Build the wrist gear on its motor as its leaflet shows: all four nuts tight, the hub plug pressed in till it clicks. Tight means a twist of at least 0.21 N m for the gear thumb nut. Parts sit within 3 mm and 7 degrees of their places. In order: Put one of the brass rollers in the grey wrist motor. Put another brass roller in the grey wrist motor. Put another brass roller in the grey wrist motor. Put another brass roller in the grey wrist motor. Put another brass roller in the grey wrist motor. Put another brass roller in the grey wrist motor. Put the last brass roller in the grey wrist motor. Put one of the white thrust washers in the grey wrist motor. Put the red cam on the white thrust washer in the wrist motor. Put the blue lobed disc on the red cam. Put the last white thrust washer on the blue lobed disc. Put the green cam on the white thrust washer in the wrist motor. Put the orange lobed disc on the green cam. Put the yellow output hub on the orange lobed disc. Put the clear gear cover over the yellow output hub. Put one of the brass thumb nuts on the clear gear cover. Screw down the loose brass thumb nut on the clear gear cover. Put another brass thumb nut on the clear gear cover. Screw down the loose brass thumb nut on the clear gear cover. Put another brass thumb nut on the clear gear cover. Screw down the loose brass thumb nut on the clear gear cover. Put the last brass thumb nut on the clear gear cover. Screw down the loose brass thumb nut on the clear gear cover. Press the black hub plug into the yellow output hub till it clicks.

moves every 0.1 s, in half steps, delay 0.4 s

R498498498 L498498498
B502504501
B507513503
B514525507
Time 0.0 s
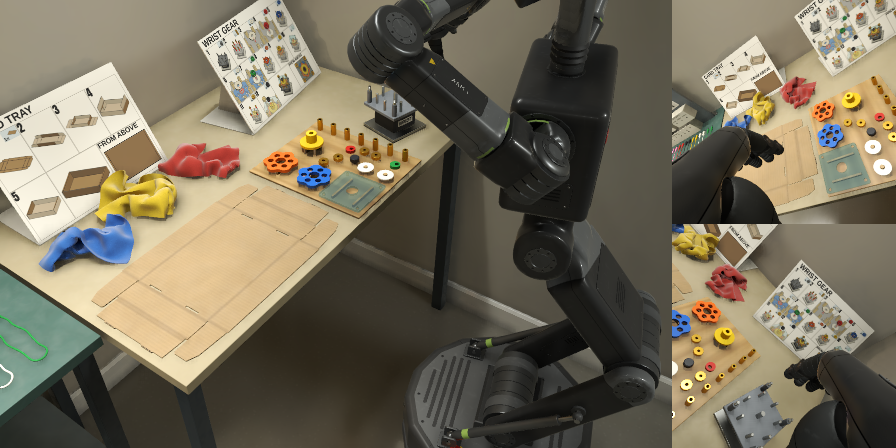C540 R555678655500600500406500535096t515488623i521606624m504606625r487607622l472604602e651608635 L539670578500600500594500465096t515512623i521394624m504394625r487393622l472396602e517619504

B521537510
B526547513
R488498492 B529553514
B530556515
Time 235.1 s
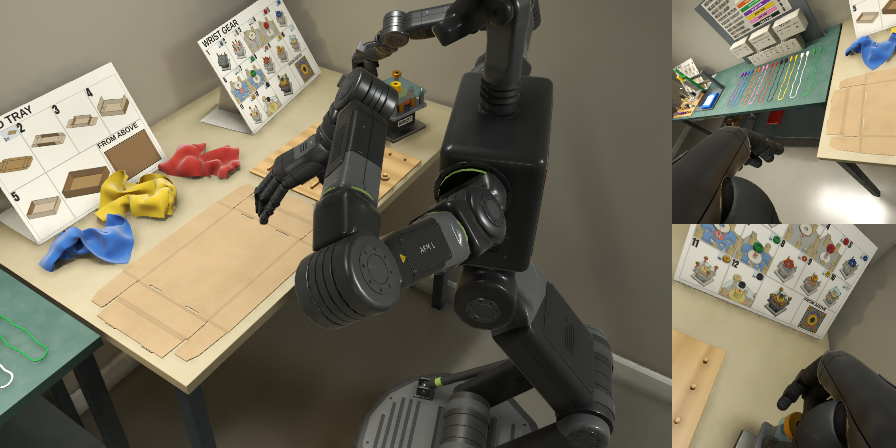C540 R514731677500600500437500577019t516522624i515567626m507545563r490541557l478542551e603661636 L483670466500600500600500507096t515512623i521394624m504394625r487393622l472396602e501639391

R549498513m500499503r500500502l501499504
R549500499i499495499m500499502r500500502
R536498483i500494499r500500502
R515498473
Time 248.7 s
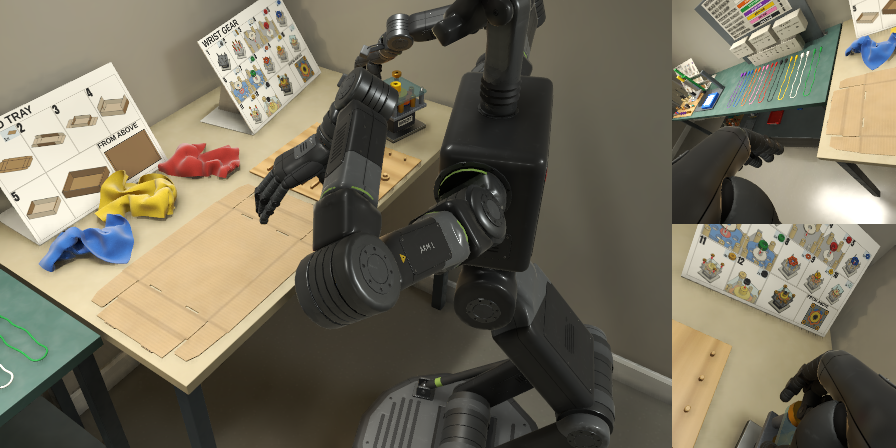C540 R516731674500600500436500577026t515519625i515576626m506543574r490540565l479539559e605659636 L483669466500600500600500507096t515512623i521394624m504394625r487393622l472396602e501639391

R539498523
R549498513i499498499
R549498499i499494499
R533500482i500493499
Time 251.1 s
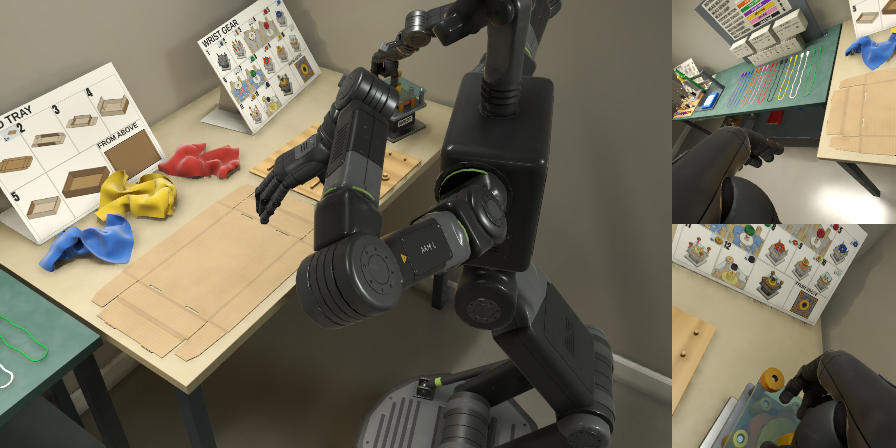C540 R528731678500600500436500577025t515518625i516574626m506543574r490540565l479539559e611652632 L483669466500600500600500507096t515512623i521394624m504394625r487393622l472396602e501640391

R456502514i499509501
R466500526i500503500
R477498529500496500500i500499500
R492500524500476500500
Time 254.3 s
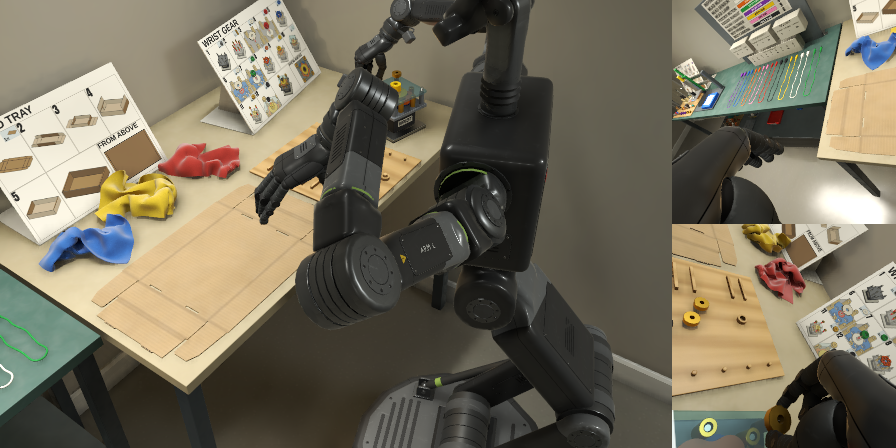C540 R518732682500600500401500483009t514529624i516564625m506543568r491540560l479539554e597669639 L483670466500600500600500507096t515512623i521394624m504394625r487393622l472396602e501640391

Rr499501499
hold
Rm500501498r499501499l500501499
R500496498500514500500
R500496498500538500500
R500496498500556500500m500501500r500502499
R500494498500564500500
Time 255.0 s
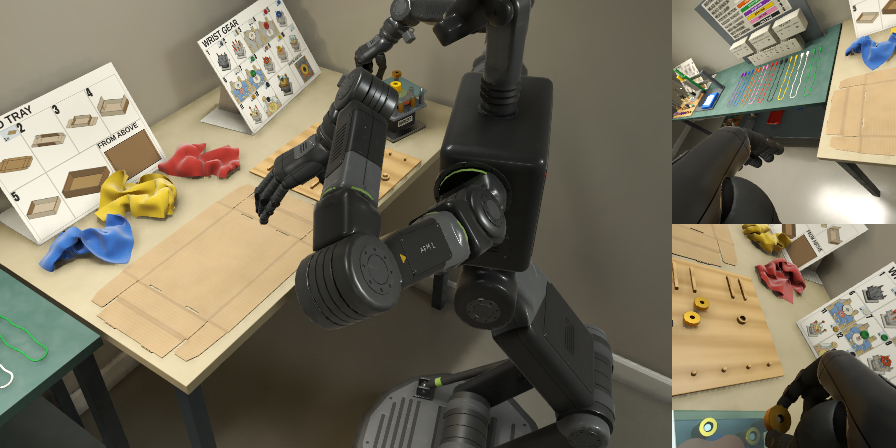C540 R518732682500600500401500483009t514530624i516564625m506543564r490541557l478541552e597669639 L483670466500600500600500507096t515512623i521394624m504394625r487393622l472396602e501640391

R498496498500564500500e525474489
R498496500500564500500
R498496500500566500500
R498496500500566500500
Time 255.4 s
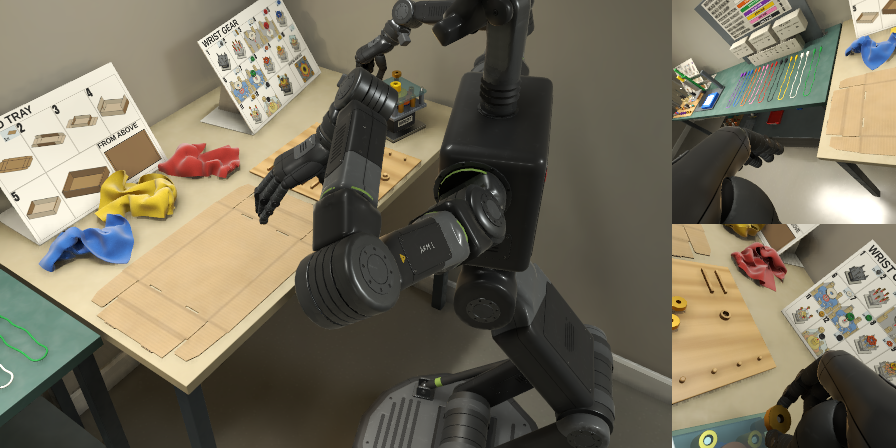C540 R518732682500600500401500511010t514530624i516565625m506545563r490543556l478542551e602663637 L483670466500600500600500507096t515512623i521394624m504394625r487393622l472396602e501640391

R498496500500556500500t510537482
R498494502502540500500
R500496502502528500500t514537482i506464482
R500498498500498500500
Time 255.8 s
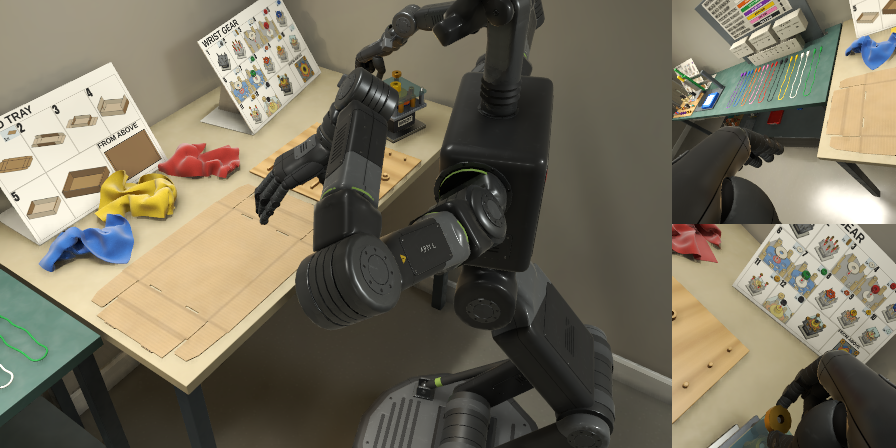C540 R518732682500600499415500553010t511530623i516564625m506545563r490543556l478542551e604659636 L483670466500600500600500507096t515512623i521394624m504394625r487393622l472396602e501639391

R500498498
Rt515538481i506465482
hold
hold
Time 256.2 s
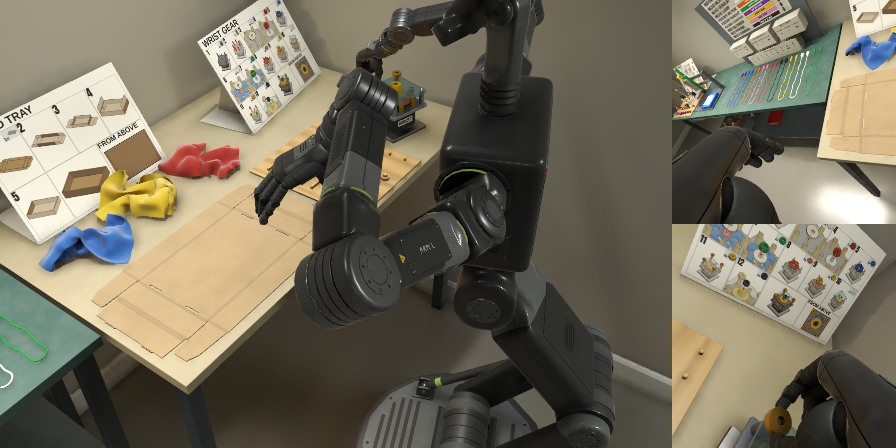C540 R517732682500600500431500572010t509530623i517563625m506545563r490543556l478542551e604659636 L483670466500600500600500507096t515512623i521394624m504394625r487393622l472396602e501639391

R498498498500514498500
R498496498500526498500t515538481
R498496498500522500500
hold
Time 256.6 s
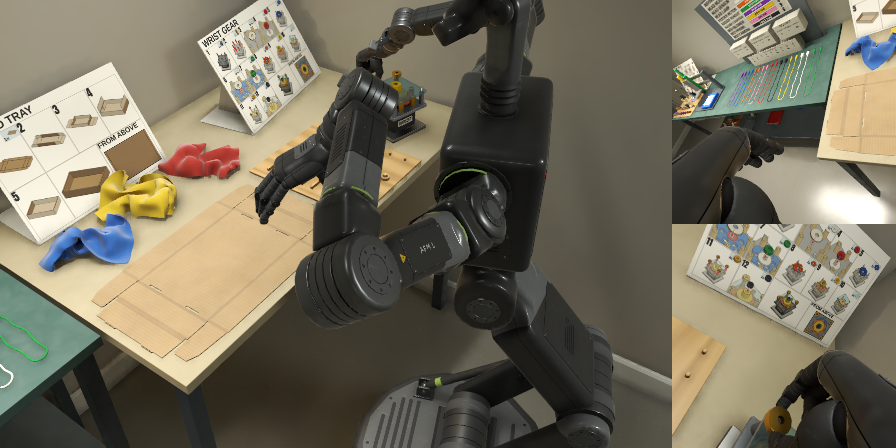C540 R518732682500600500427500568010t511530623i516564625m506545563r490543556l478542551e604659636 L483670466500600500600500507096t515512623i521394624m504394625r487393622l472396602e501639391

hold
hold
R500496498500496498500t509521493i502481493
R500496498502492500500t501500500i500499500
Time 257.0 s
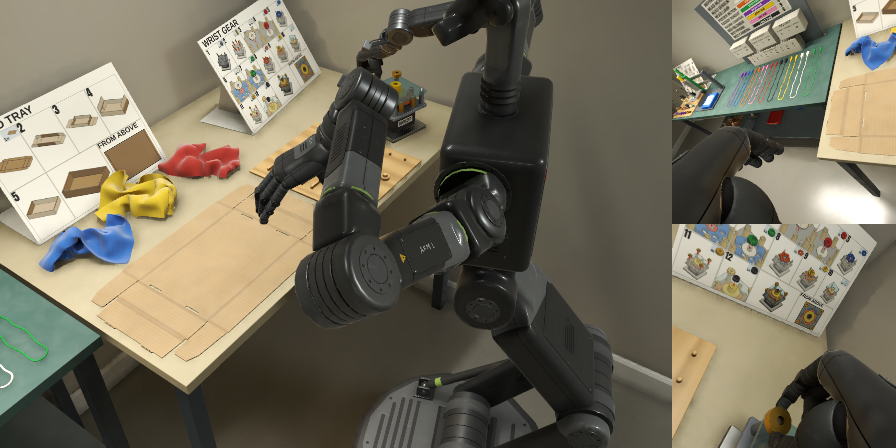C540 R518732682500600500436500576010t511529624i516563625m506545563r490543556l478542551e603659636 L483670466500600500600500507096t515512623i521394624m504394625r487393622l472396602e501639391

R500496500502490500500t500499500i500501500
R500496500500490500500t500499500i500502500
R500498500500490500500t500499500
R500498500500490500500t500498500i500502500
R500498498500492498500t502491500i500509500m500499504r500498504l500499503
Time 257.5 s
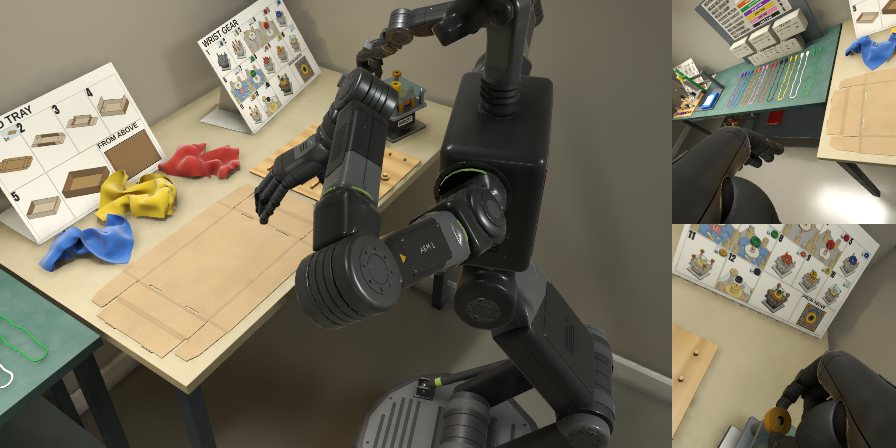C540 R517732682500600500432500574012t511528624i516565625m506545563r490543556l478542551e604659636 L483670466500600500600500507096t515512623i521394624m504394625r487393622l472396602e501640391

R498498498t503491500i499512500m500498507
Rt503494500i499508500m500498507r500498507l501498506
Rt502498500i499502500m500500506r500500504l500499504
Rm500500505r500500504l500500503
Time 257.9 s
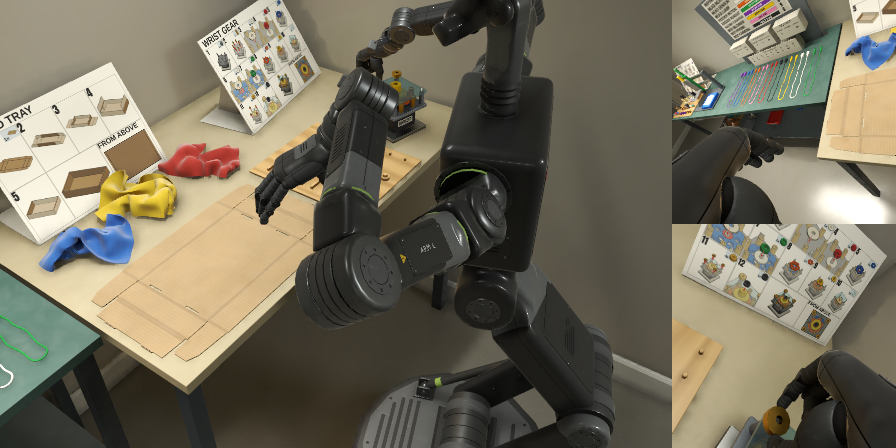C540 R518732683500600500428500569015t511526624i516567625m506545563r490543556l478542551e604659636 L483670466500600500600500507096t515512623i521394624m504394625r487393622l472396602e501639391

Rt501500500r500500502l500500502
Ri500499500m500500502r500500502
R497500496r500500502
Rl501500501
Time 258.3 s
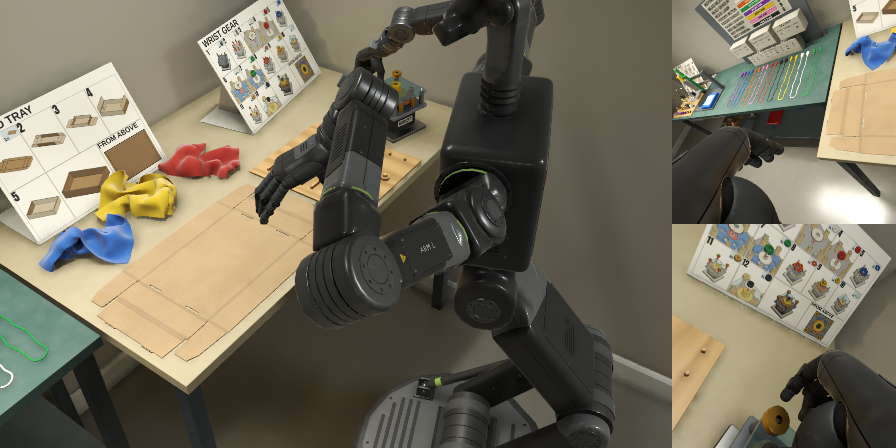C540 R518732683500600500427500568027t514518624i515577625m506543570r490541562l478540556e604659636 L483670466500600500600500507096t515512623i521394624m504394625r487393622l472396602e501639391

Rr500499501
Rr500499501
Rl500499501
hold
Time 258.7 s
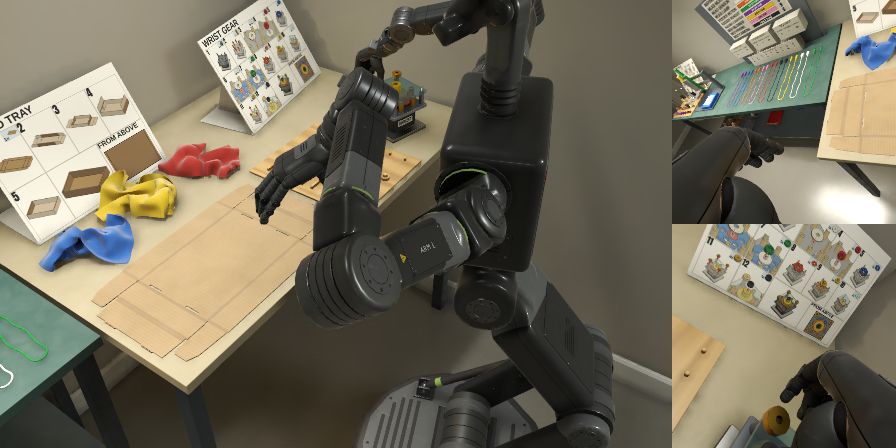C540 R518732682500600500427500568026t514518624i515575625m506543574r490541565l479540559e604659636 L483669466500600500600500507096t515512623i521394624m504394625r487393622l472396602e501639391

R494490491500502500500
R487474476500504500500
R475470450500508500500
R461484420500510500500
R449506399500512500500
R444520392500514500500
R442534391500514500500
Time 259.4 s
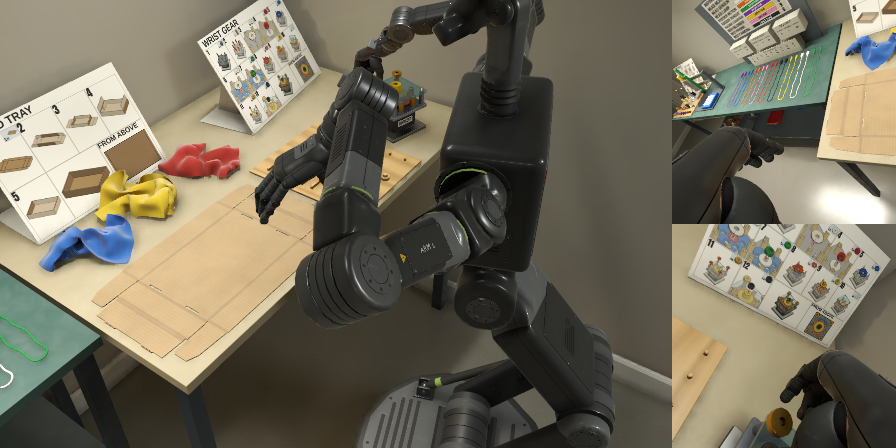C540 R517730680500600500428500569026t514518624i515575625m506543574r490540566l478539560e604658636 L483669466500600500600500507096t515512623i521394624m504394625r487393622l472396602e501639391

R444542392500514500500
R449554399500514500500
R455562411500512500500
R464572427500510498500
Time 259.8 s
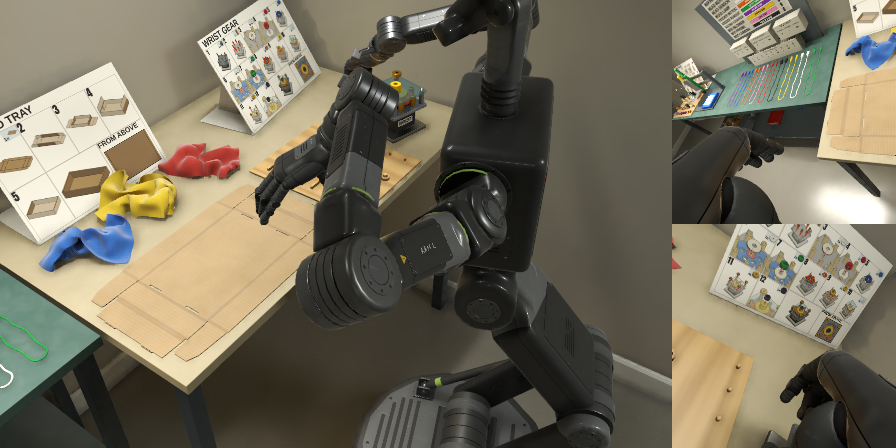C540 R507731659500600500435500576026t514518624i515575625m506543574r490540566l478539560e598665638 L483670466500600500600500507096t515512623i521394624m504394625r487393622l472396602e501639391

R477572453500506498500
R487556476500504500500
R494528491
hold
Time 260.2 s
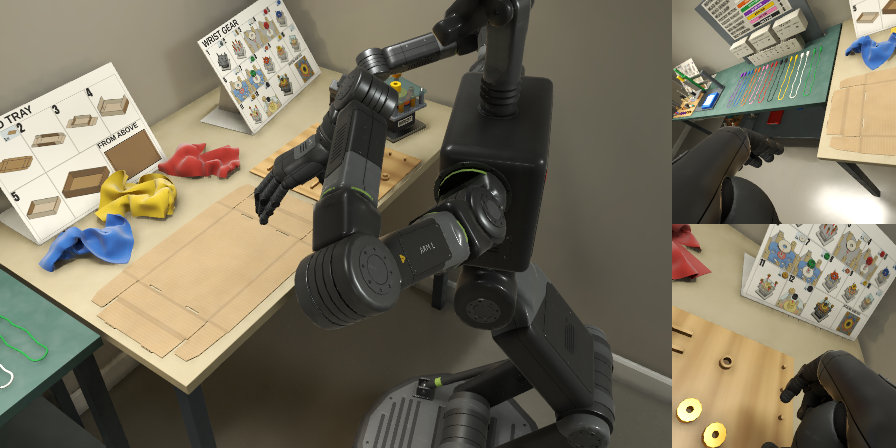C540 R498740642500600500441500581026t515518624i515575625m506543574r490540566l478539560e589678640 L483670466500600500600500507096t515512623i521394624m504394625r487393622l472396602e501639391

hold
hold
hold
hold
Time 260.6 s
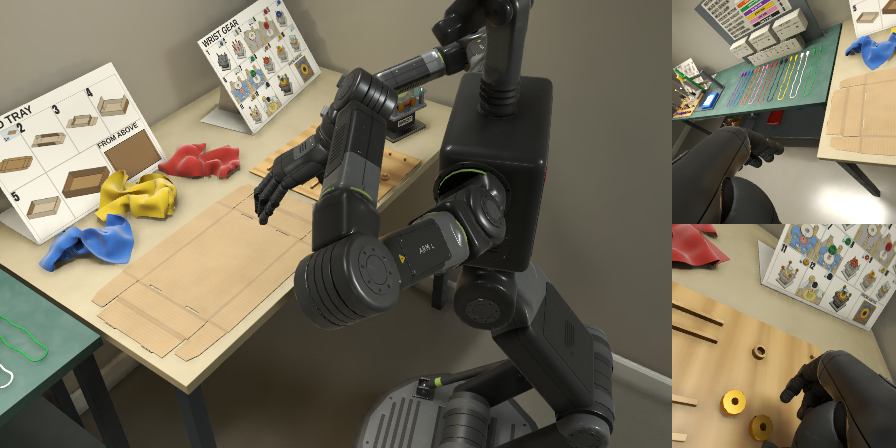C540 R495751635500600500444500583026t515518624i515575625m506543574r490540566l478539560e583687639 L482670466500600500600500507096t515512623i521394624m504394625r487393622l472396602e501639391

R500498502
hold
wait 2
R500520498
R500538498
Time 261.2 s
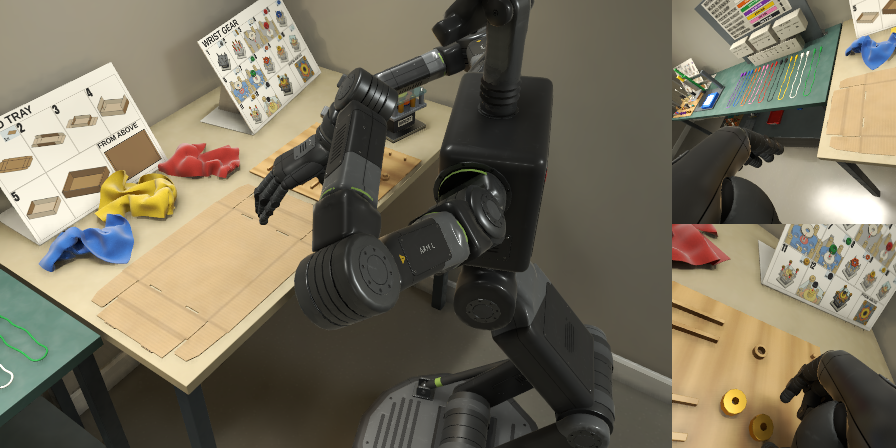C540 R495751636500600500444500583026t515518624i515575625m506543574r490540566l478539560e583687639 L482670466500600500600500507096t515512623i521394624m504394625r487393622l472396602e501639391

R500546498
R500534498500498500500
R500520498e494502499
R500506500
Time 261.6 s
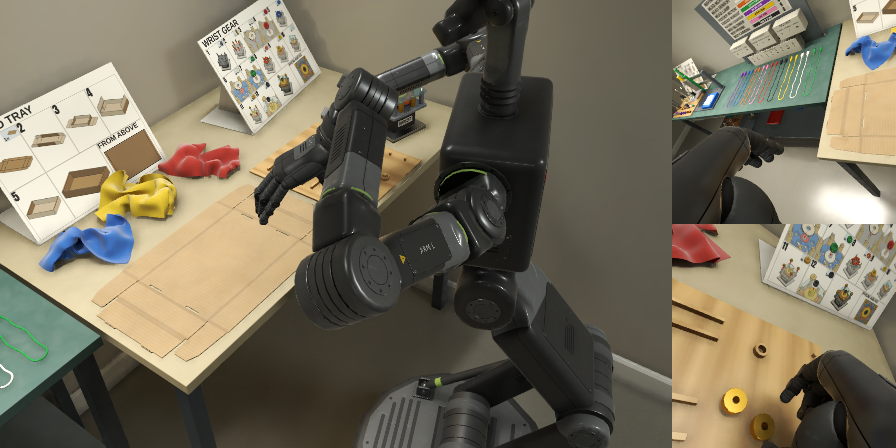C540 R495755635500600500444500583026t515518624i515575625m506543574r490540566l478539560e583688639 L483670466500600500600500507096t515512623i521394624m504394625r487393622l472396602e501639391

hold
hold
hold
Rt500504500i500495500
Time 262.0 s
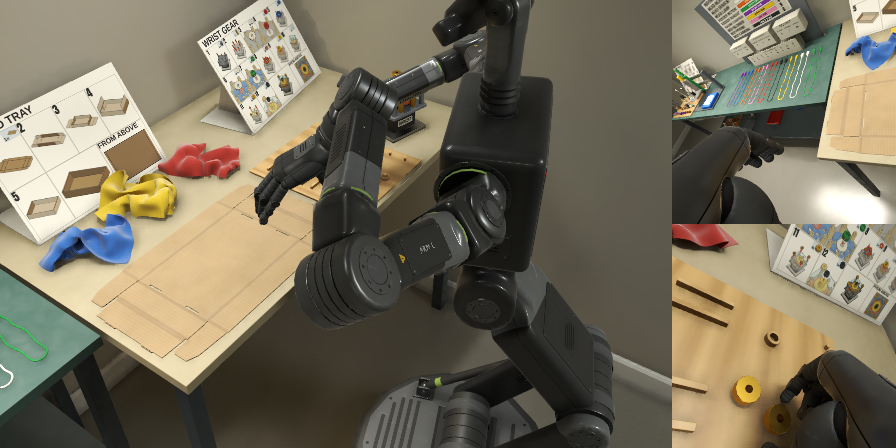C540 R495760635500600500443500582026t515518624i515575625m506543574r490540566l478539560e582689639 L483669466500600500600500507096t515512623i521394624m504394625r487393622l472396602e501639391

hold
Ri500495500
Rt500503500i500495500
Rt500503500i500495500
Rt500503500i500495500
Rt500503500i500495500
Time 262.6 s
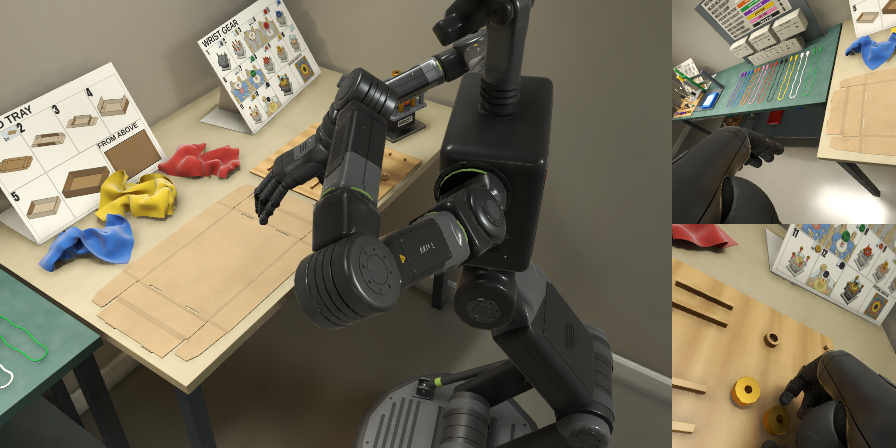C540 R495760635500600500443500582022t515520624i515572625m506543574r490540566l478539560e582689639 L483670466500600500600500507096t515512623i521394624m504394625r487393622l472396602e501639391

Rt500503500i500495500
Rt500503501i500494500
Rt500499500i500498499
Rt501505499i501493498r500500499l501501499
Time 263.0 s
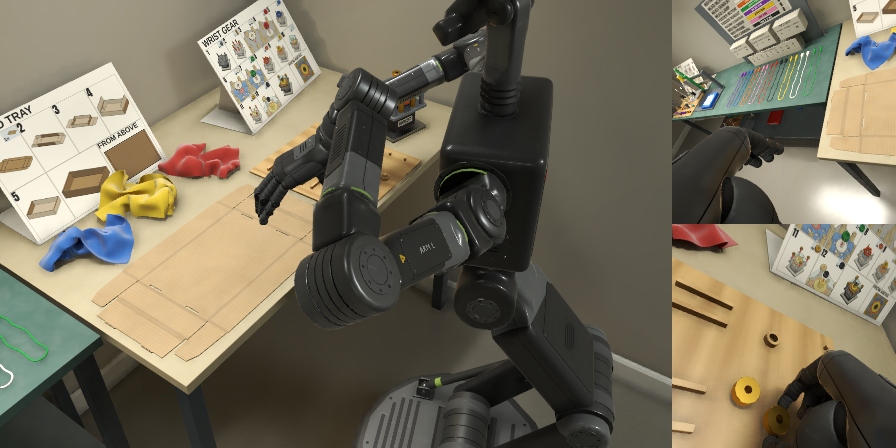C540 R495760635500600500443500582016t515524624i515567626m506543574r490540566l478539560e582689639 L483670466500600500600500507096t515512623i521394624m504394625r487393622l472396602e501639391

Rt501511497i502489496m500500497r500500497l501500497
Rt501516496i502486496
Rt501515496i502487496m500500497r500500497l501500497
Ri502487496m500500497r500500497l501500497
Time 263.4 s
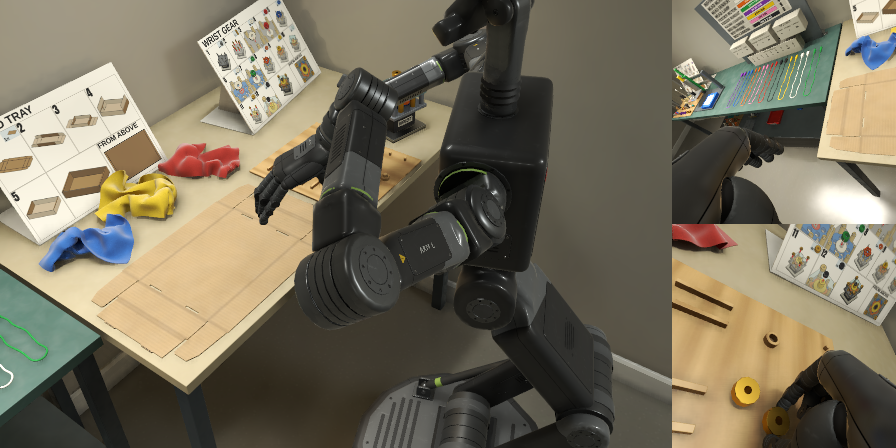C540 R495760636500600500443500582014t515525625i515564626m506543574r490540566l478539560e582689639 L482670466500600500600500507096t515512623i521394624m504394625r487393622l472396602e501639391

Ri502486496m500500497
Rm500500497r500500497l500500498
Rm500500497r500500497l500500498
hold
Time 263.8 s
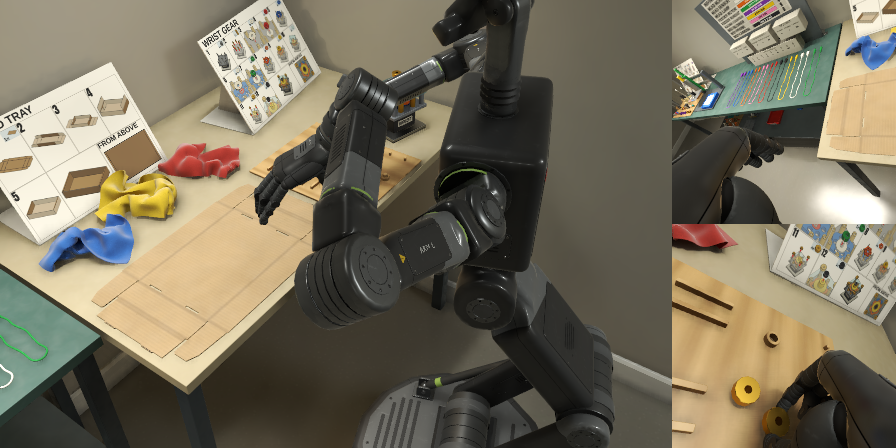C540 R495760635500600500443500582012t515526624i515562625m506544571r490540563l479539557e582689639 L483670466500600500600500507096t515512623i521394624m504394625r487393622l472396602e501639391

R500496498m500500497r500501497l500501498
R500478500
R503456504m500500497
R514434512
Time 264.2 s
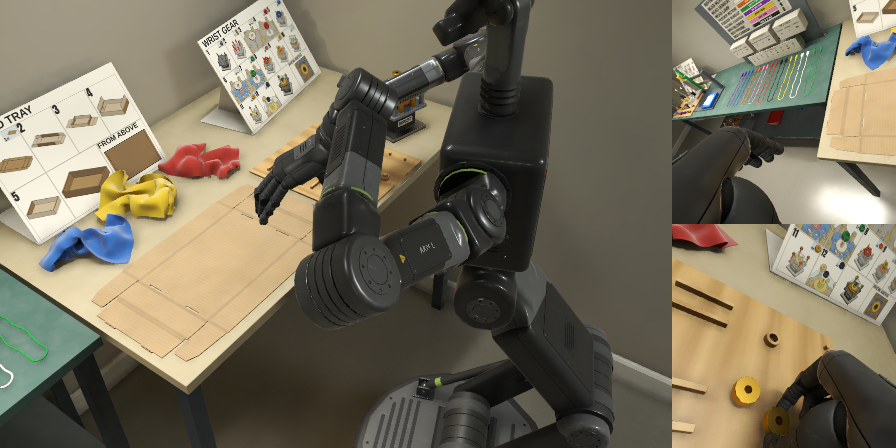C540 R495760635500600500443500582012t515526624i515563626m507544567r490540559l479539553e582689639 L483670466500600500600500507096t515512623i521394624m504394625r487393622l472396602e501639391

R530422521m500501498r499501499l500501499
R551414535
R567416547
R579426557r500502499l500501500
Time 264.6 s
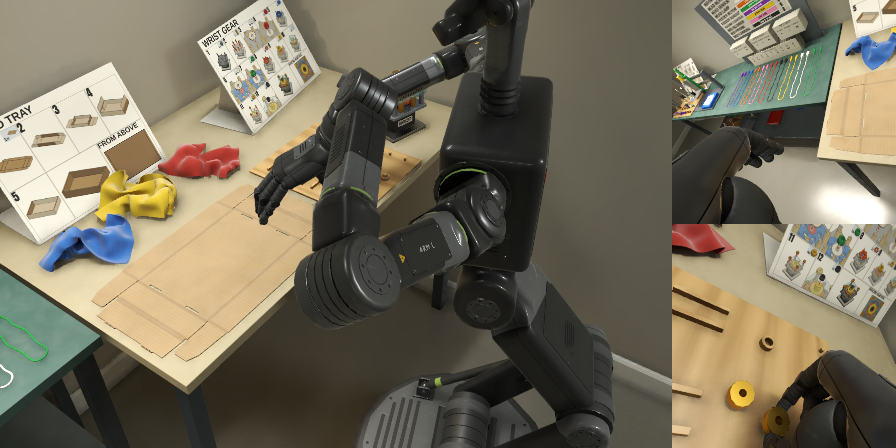C540 R495756636500600500443500582012t515526624i515563626m507544565r490541557l479540552e583687639 L482670466500600500600500507096t515512623i521394624m504394625r487393622l472396602e501639391

R586438560
R589448563e576394458
R591456567e570408451
R594464568
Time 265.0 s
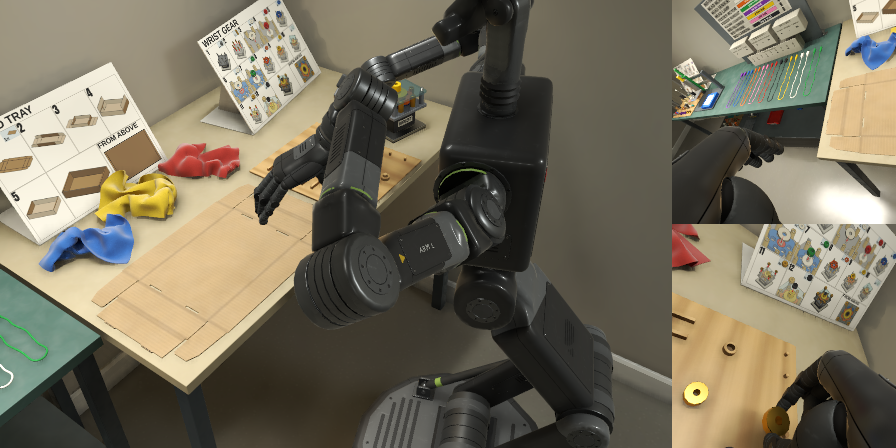C540 R507738644500600500443500582012t515526624i515563626m507545563r490541556l478541551e598665638 L483670466500600500600500507096t515512623i521394624m504394625r487393622l472396602e501639391

R596470568
R596478568500502498500
R591484567
R582492560
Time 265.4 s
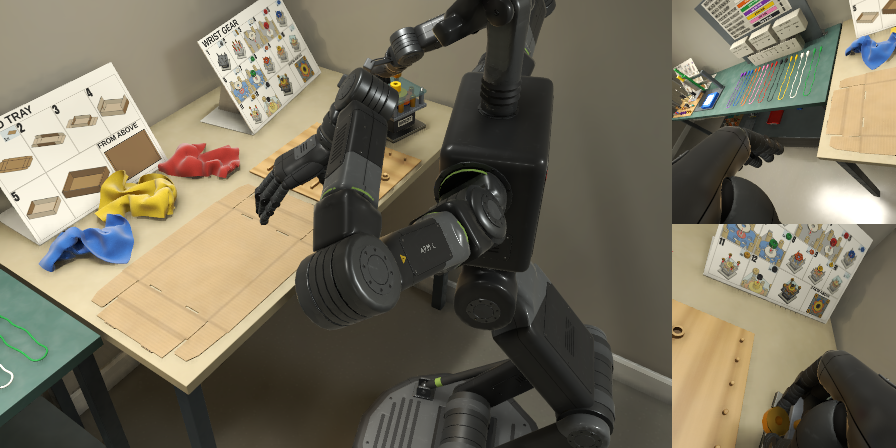C540 R525729657500600500443500582012t515526624i515563626m507545563r490543556l478542551e613646629 L483670466500600500600500507096t515512623i521394624m504394625r487393622l472396602e501639391

R568500551
R549512536
R531520523
R514516510
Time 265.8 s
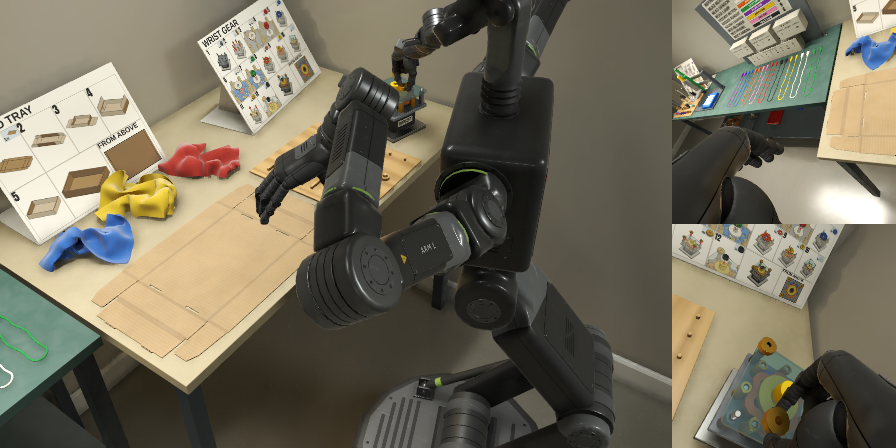C540 R545725671500600500444500583012t515526624i515563626m507545563r490543556l478542551e618635620 L483669466500600500600500507096t515512623i521394624m504394625r487393622l472396602e501639391

hold
hold
hold
hold
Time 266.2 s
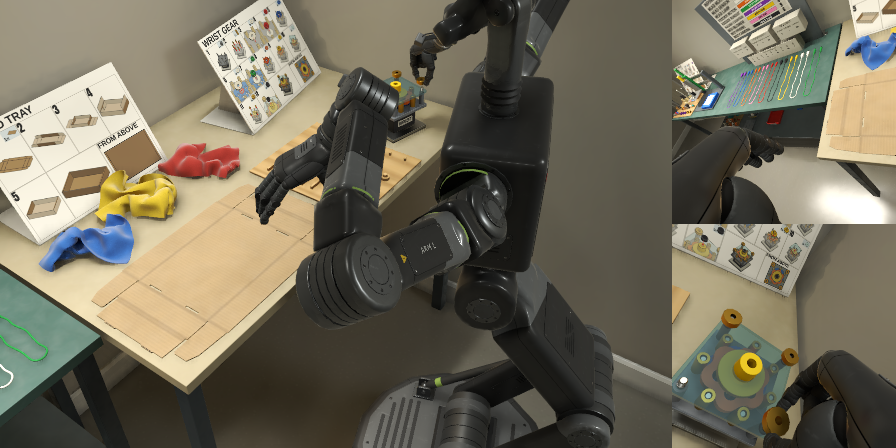C540 R554727678500600500444501583012t515526624i515563626m507545563r490543556l478542551e619633620 L483669466500600500600500507096t515512623i521394624m504394625r487393622l472396602e501639391

hold
R496498499
hold
hold
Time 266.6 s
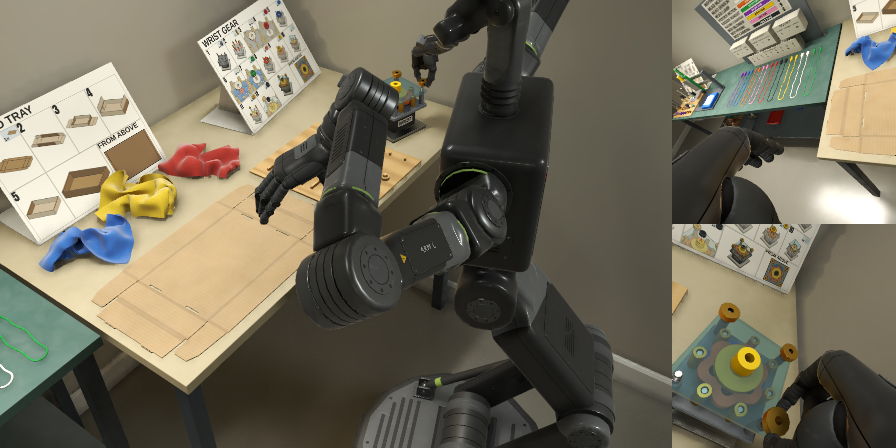C540 R555728679501600500444500583012t515526624i515563626m507545563r490543556l478542551e619634620 L483669466500600500600500507096t515512623i521394624m504394625r487393622l472396602e501640391

hold
R496498499498498502500
R496498503497498507500
R499500504497500509500
R498502502
R498506498
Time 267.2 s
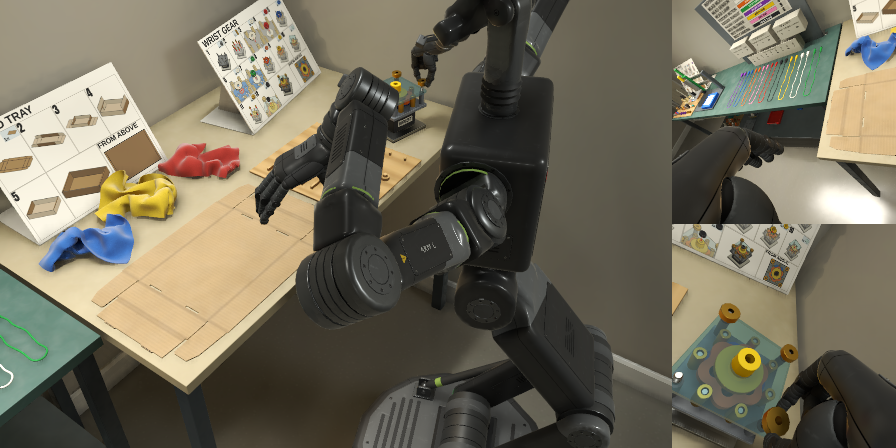C540 R555728679501600500444501583012t515526624i515563626m507545563r490543556l478542551e618634620 L483669466500600500600500507096t515512623i521394624m504394625r487393622l472396602e501639391

R498508498
R498508498
R496508499
R496508499
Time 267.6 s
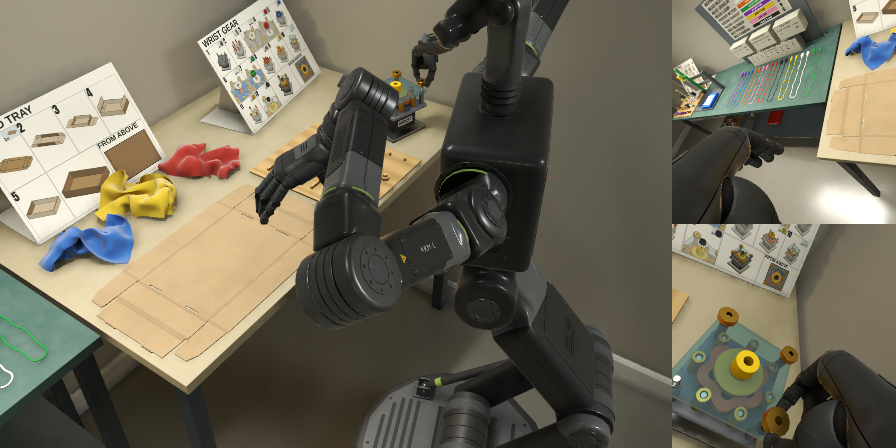C540 R554729679496600498443499582012t515526624i515563626m507545563r490543556l478542551e618634620 L483669466500600500600500507096t515512623i521394624m504394625r487393622l472396602e501639391

hold
hold
hold
R497500496501500496500t501511498i502489497
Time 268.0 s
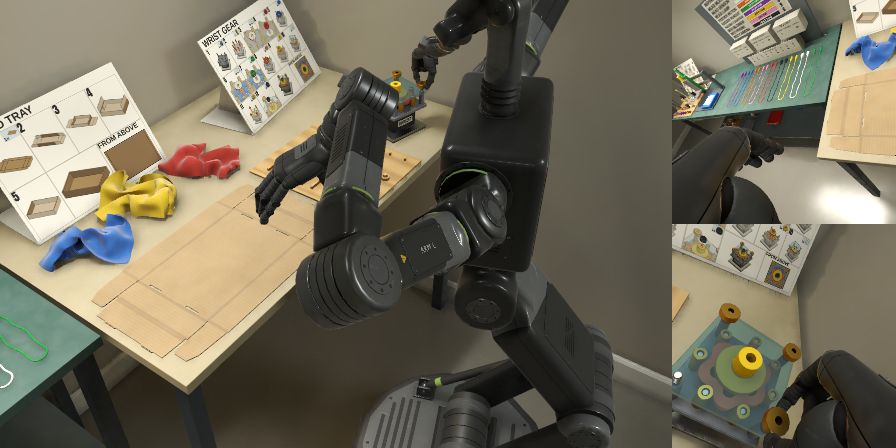C540 R554730679496600498443499582012t515526624i515563626m507545563r490543556l478542551e618635621 L483669466500600500600500507096t515512623i521394624m504394625r487393622l472396602e501639391

R495498493503500491500t500504499i501496499
R486498488t500499500i500501500
R478498482501500496500t500498500
R475498474t501498500i500501500
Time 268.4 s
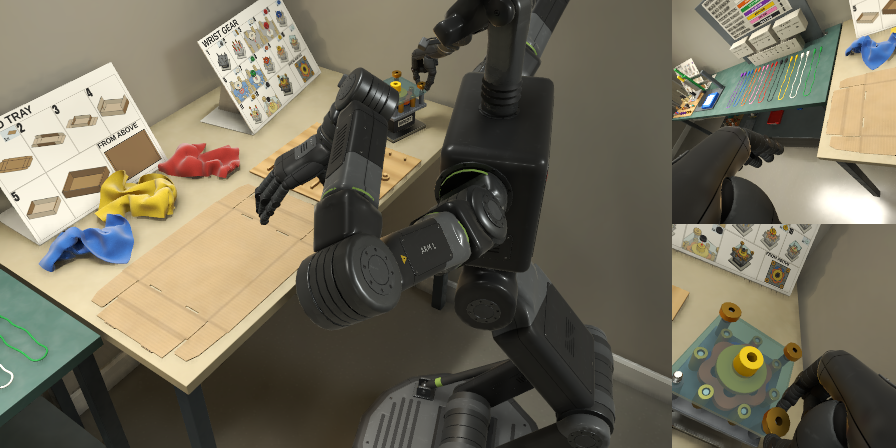C540 R554731679496600498443499582013t515526624i515562625m507545563r490543556l478542551e618636621 L483670466500600500600500507096t515512623i521394624m504394625r487393622l472396602e501639391

R478496469t501497500i500502500
R492496469t501493500i500509500m500499504r500499504l501498502
R511496474t500493500i500511499l500499503
R519498494t500496500m500498508r500498507l501498506
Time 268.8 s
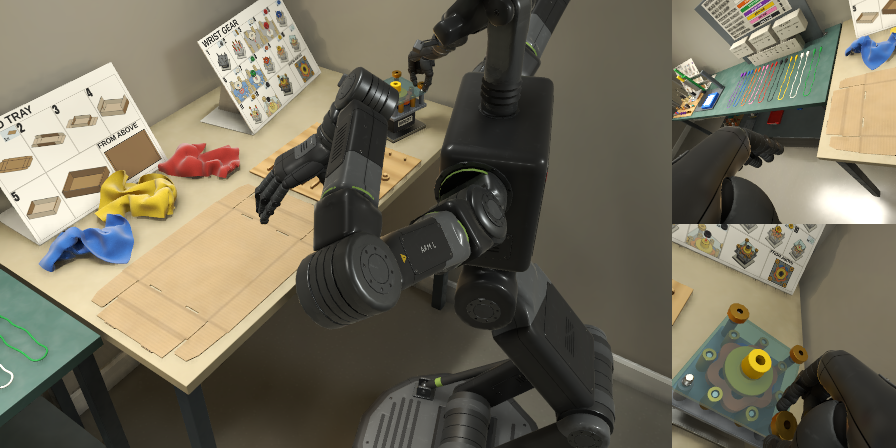C540 R552731677500600500443500582015t514525624i515564626m507545563r490543556l478542551e619637621 L483669466500600500600500507096t515512623i521394624m504394625r487393622l472396602e501639391

R517498515i500504500m500499507l500500504
R527500526m500500506r500500503l500500502
R538498521m500501504r500500502l500500502
R548498510r500500502
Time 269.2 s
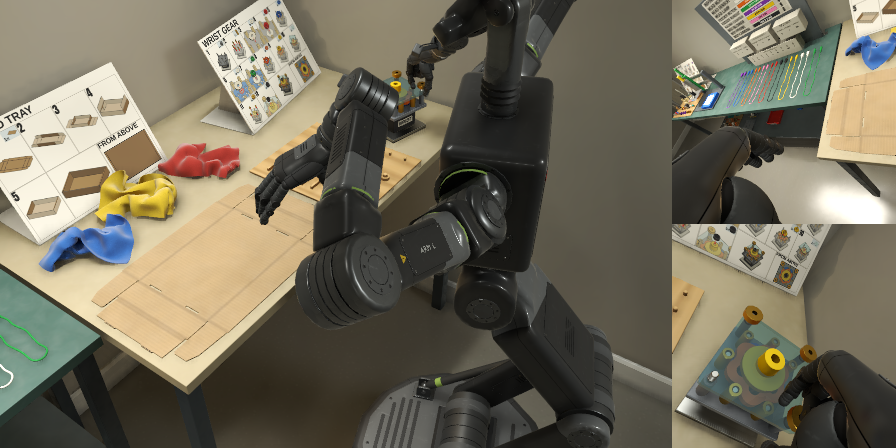C540 R552730672500600500443500582026t515518624i515574625m507543567r490542560l478540554e621636619 L483669466500600500600500507096t515512623i521394624m504394625r487393622l472396602e501639391

R550498497r500499503
R535500481500500500500i499493499l500500501
R513498471i500495499
R488498468i500499500
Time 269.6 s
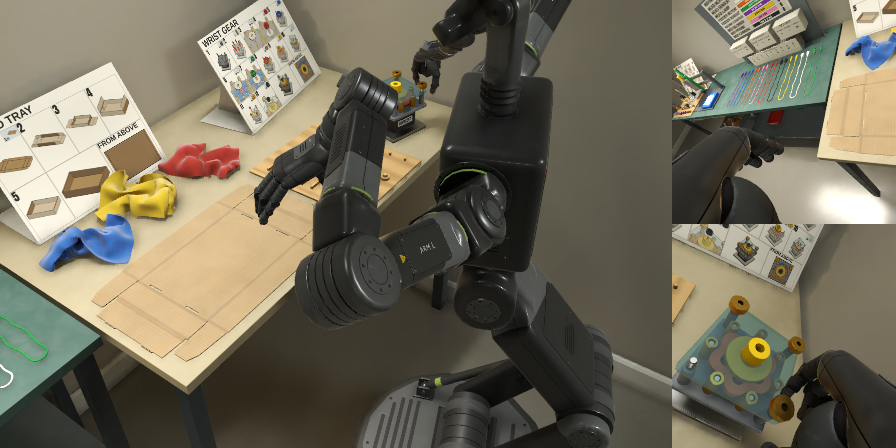C540 R559730676500600500443500582029t515518624i515581626m507543574r490541564l478540558e620633618 L482670466500600500600500507096t515512623i521394624m504394625r487393622l472396602e501639391

R468498471
R454500480i500501500l501499501
R443500486i501504501
R445500502i500509501
